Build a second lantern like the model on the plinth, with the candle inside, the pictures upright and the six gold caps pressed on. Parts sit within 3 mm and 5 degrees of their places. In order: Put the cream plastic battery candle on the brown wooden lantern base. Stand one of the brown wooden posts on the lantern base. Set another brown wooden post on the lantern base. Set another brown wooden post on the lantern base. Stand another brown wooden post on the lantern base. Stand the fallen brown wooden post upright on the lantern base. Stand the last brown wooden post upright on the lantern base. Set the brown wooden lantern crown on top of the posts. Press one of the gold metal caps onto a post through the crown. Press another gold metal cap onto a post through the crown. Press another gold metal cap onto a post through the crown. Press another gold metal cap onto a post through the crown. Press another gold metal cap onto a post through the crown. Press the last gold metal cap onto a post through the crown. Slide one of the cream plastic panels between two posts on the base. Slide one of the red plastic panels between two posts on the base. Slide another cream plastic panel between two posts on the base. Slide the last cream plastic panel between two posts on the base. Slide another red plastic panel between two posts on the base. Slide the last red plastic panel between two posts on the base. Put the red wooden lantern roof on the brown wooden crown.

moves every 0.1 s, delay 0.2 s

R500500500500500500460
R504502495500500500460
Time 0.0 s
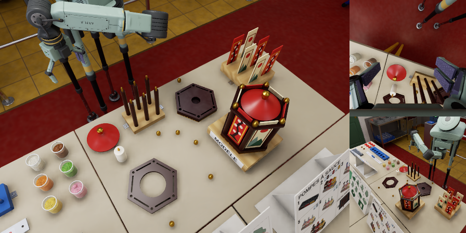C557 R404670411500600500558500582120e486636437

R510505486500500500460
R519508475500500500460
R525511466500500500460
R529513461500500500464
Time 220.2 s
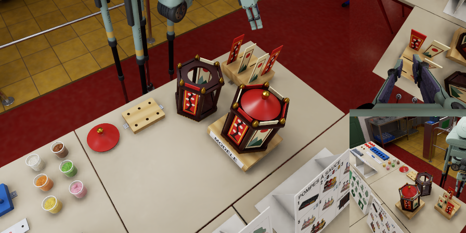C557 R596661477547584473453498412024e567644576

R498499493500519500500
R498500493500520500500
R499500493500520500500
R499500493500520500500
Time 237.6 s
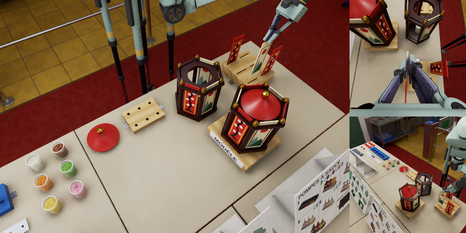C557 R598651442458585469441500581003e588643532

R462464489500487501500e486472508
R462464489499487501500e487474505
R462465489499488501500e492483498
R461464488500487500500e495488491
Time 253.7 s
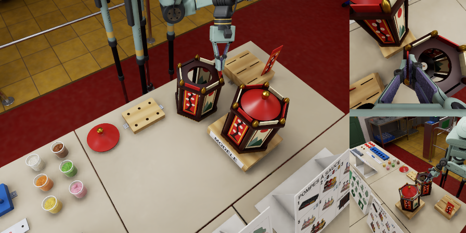C557 R550669420504585447400499492003e590648527

R500507501
R500504500501500500500
hold
hold
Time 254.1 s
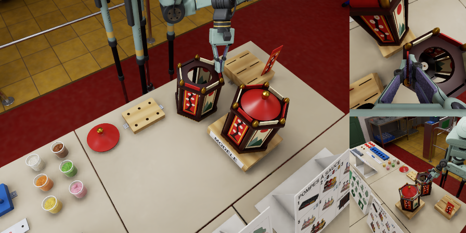C557 R550673420504585447400499492003e590650527

R500500501
hold
hold
hold
R500500501
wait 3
R500499501500500500518
R500498501
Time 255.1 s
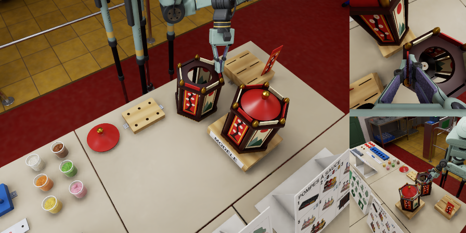C557 R550673420504585447400499492003e590650527

R500497500
hold
hold
hold
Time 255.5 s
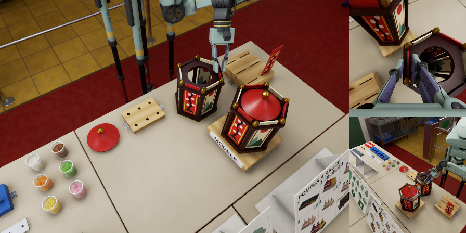C557 R550672420504585447400499492023e590649528

hold
hold
R500488500
R503476501500501500500
R514471507500506500500
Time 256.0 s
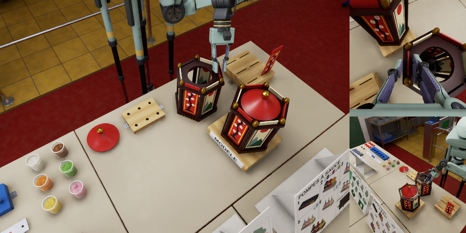C557 R550672420504585447400499492024e590649527

R527476513500512500500
R539487519500517500500
R545497522501519500500
R546502523501520500500e503533513
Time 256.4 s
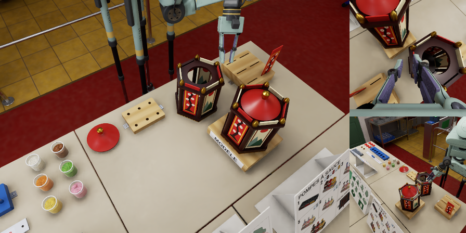C557 R558661424498585447400499503024e590649530

R546502523500520500500
R546503523500520499500
R546503522500520499500
R546503522501521499500e498498508
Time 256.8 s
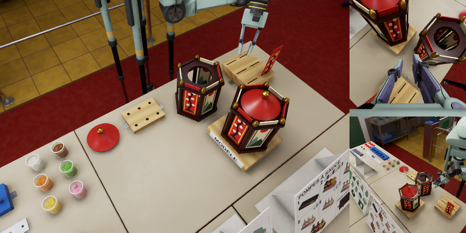C557 R577661434482585450405499532024e591663536

R547503523501521500500e496481511
R547501523500520499500e494470512
R546501523500520499500e495468503
R547502523500520499500e495466495
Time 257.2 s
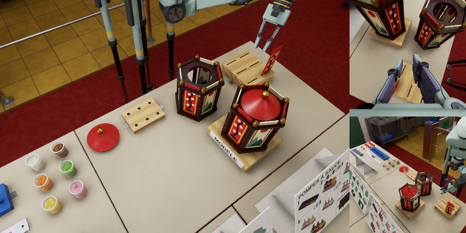C557 R596662443468585457419499558024e590663539

R544504522500519499500e496468488
R537511519500516499500e497476488
R525520513500511499500e500491492
R513526506500506499500e501505500
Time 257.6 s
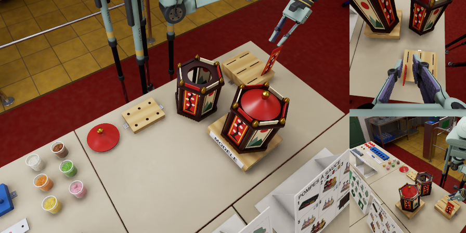C557 R614663453458584467438500578024e588650538

R504526502
R500516500
hold
hold
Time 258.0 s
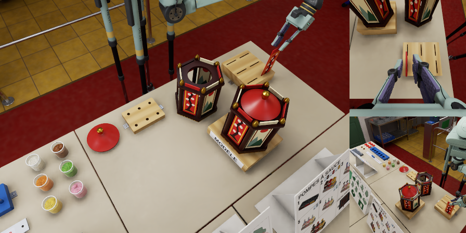C557 R619673455456585470444500583024e589650537

R500500500
hold
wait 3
R500500500500500500476
hold
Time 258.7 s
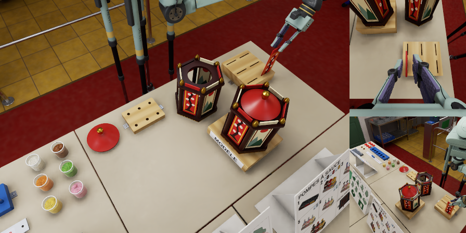C557 R619674455456585470444500583024e589651537

hold
hold
hold
hold
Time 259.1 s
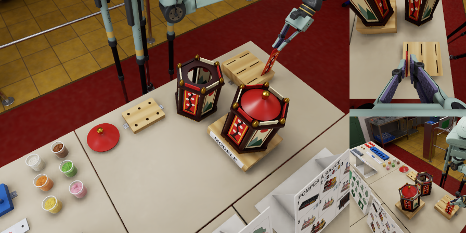C557 R619674455456585470444500583005e589651537

hold
hold
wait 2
R500489500
R500475500
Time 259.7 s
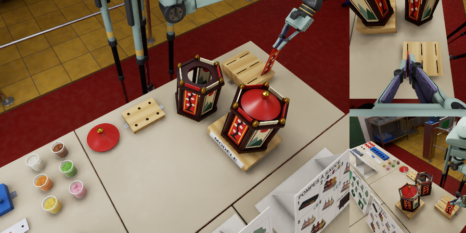C557 R619674455456585470444500583003e589651537

R500459499
R498451499
R488450497
R475456495
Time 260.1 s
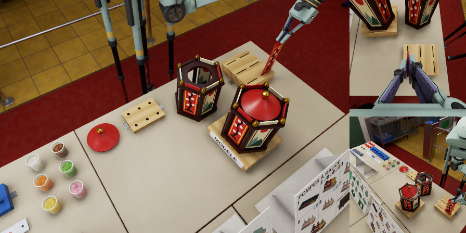C557 R619662455456585470444500583003e588646535

R464462492
R459466491e491480506
R458468491e490480506
R457468491500500501500
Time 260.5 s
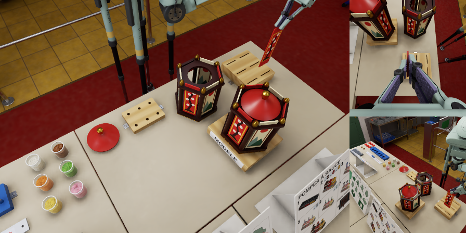C557 R608644453457585470444501583003e585636532

R457469490
R456469490
R456470490
R455472490e495490494
